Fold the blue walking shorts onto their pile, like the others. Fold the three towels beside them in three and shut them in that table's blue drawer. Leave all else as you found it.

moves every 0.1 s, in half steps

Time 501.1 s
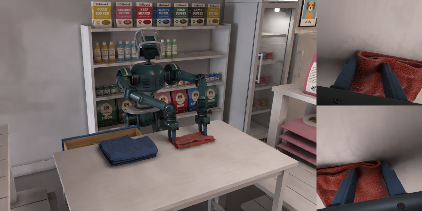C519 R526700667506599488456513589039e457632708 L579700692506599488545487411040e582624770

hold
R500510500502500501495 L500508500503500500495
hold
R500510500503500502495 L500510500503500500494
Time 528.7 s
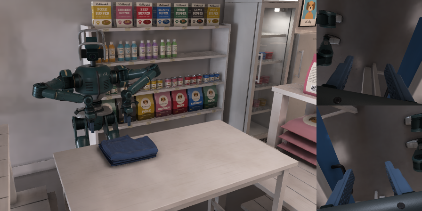C519 R390693689505600492455510589055e316621681 L447691719500600500545500411056e495606767

R497492508505500503500
hold
R500500500
hold
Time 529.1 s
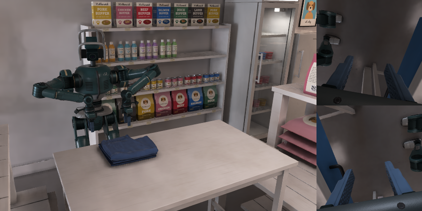C519 R390692690504600493455508589055e316620681 L447691719500600500545500411056e495606767

hold
hold
hold
hold
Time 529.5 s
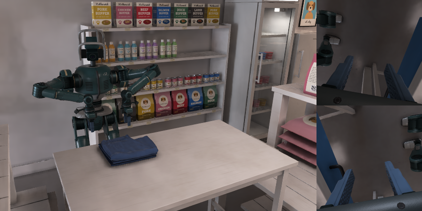C519 R390692690504600493455508589055e316620681 L447691719500600500545500411056e495606767

hold
hold
hold
hold
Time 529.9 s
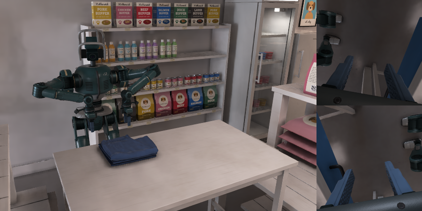C519 R390692690504600493455508589055e316620681 L447691719500600500545500411056e495606767

done
